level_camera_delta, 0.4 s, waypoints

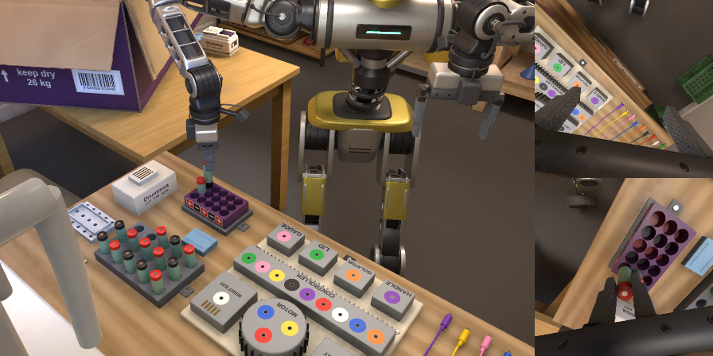R -131 683 931, 0 100 0, 11 0 -99, 20. L 334 475 750, 0 100 0, 100 0 -7, 110. Base. Camera 797, 0 62 79, 100 -1 0

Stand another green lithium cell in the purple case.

R498516500501500499494 L500500500 B500500500
